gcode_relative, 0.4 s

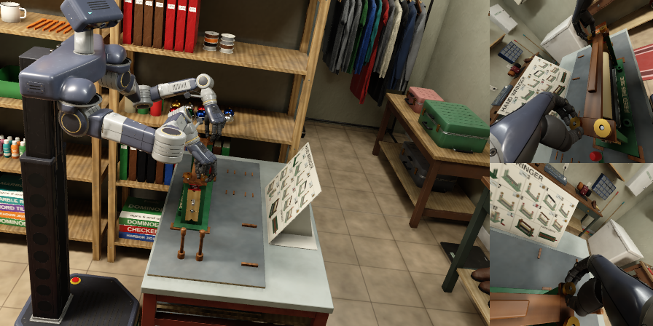R 480 -33 232, 0 0 -100, 91 -41 0, 17, tips 8 30 123, 24 61 124, 6 63 126, -10 41 57, -22 41 52. L 481 319 233, 1 1 -100, -58 81 0, 16, tips 23 -32 124, 24 -65 125, 4 -59 123, -9 -41 57, -21 -41 52. Base. Camera 512 -1580 1114, 6 89 -46, 99 0 14

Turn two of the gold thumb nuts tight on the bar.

T1 G91 G1 X-0.2 Y0.0 Z-0.2 A0.0 B-0.1 C-4.0 S2.3
T1 M100 (thumb) 2.5 0.4 -0.8
T1 M100 (index) 0.1 1.5 1.2
T1 M100 (ring) -0.9 1.4 -1.7
T2 G91 G1 X-0.7 Y0.0 Z-0.2 A-0.1 B0.2 C-4.1 S0.5
T2 M100 (thumb) -2.7 1.0 0.3
T2 M100 (index) 0.4 0.1 0.9
T2 M100 (ring) -0.4 -1.4 -1.0
T2 M100 (little) -0.5 -1.3 -1.1
